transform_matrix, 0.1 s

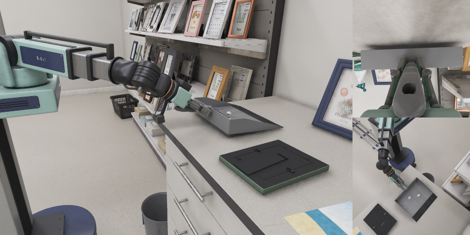R 609 -428 954, 83 0 -56, 0 100 0, 22. Base. Camera 241 -1115 1225, 34 87 -36, 93 -37 -1
matrix: -0.562 -0.005 0.827 0.609 -0.002 1.000 0.005 -0.428 -0.827 0.001 -0.562 0.954; gripper: 0.022
base: 0.000 0.000 0.000

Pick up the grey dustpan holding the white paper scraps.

matrix: -0.503 -0.004 0.864 0.598 0.002 1.000 0.006 -0.428 -0.864 0.005 -0.503 0.987; gripper: 0.000
